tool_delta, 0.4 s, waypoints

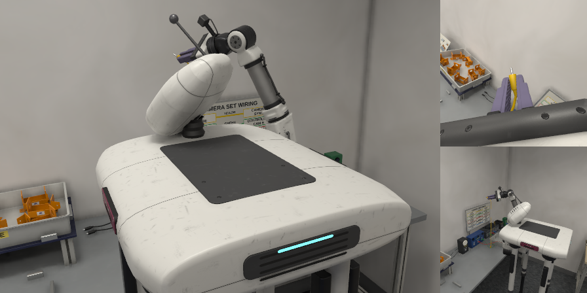R -120 129 1263, -80 25 55, 36 -53 77, 11. Base. Camera 838, -1 32 95, 100 3 0

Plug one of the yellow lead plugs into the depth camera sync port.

R500500500500500500489 B500500500
